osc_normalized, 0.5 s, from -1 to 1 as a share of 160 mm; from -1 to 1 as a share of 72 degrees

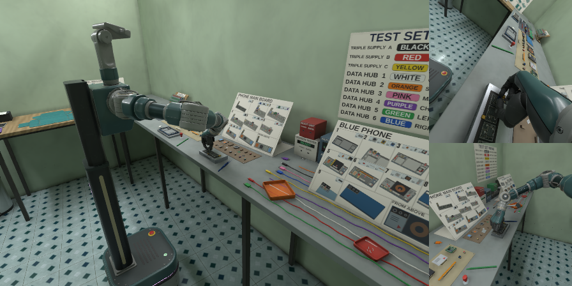R 437 -181 27, -1 4 -100, 8 100 4, 0, tips 17 35 106, 18 56 108, 7 43 71, -10 40 63, -22 40 57. Base. Camera -192 -1189 565, 51 76 -39, 82 -58 -5

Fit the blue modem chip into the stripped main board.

[0.006, -0.004, -0.020, 0.001, 0.001, -0.036, 1.00, 0.000, 0.000, 0.000, -0.001, 0.005, 0.009, 0.000, 0.000, 0.000, 0.000, 0.000, 0.000, 0.000, 0.000, 0.000, 0.000, 0.000, 0.000]
